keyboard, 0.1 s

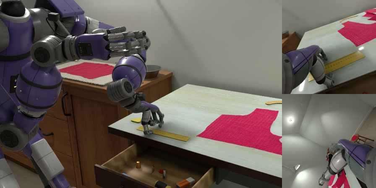R -31 117 813, 89 -13 43, 44 4 -90, 96, tips 15 -12 123, 21 106 124, 4 106 125, -13 107 122. L 30 522 1079, 25 95 -17, -57 0 -82, 29, tips 15 -16 107, 16 -78 108, 6 -43 74, -10 -40 66. Camera 524, -2 33 95, 100 5 0

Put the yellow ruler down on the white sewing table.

L> r17
